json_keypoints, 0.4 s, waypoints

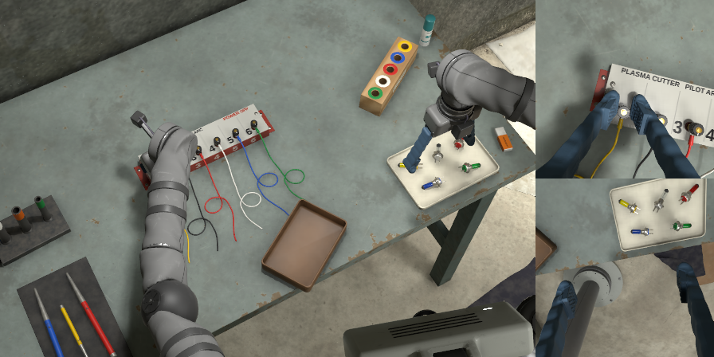R 469 -369 234, 0 0 -100, 0 -100 0, 124. L 802 123 60, 45 6 -89, 12 -99 0, 15. Camera -113 305 1624, 43 -21 -88, -45 -89 0
{"right": {"points": [469.3, -369.2, 353.9, 469.4, -297.3, 233.9, 469.3, -441.3, 234.0]}, "left": {"points": [748.4, 116.2, 167.0, 803.9, 105.5, 59.7, 799.8, 140.2, 59.9]}}

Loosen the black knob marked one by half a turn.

{"right": {"points": [469.5, -369.5, 353.8, 469.7, -297.5, 233.8, 469.5, -441.5, 233.8]}, "left": {"points": [751.6, 100.7, 166.5, 805.6, 114.6, 59.8, 797.1, 132.7, 59.8]}}
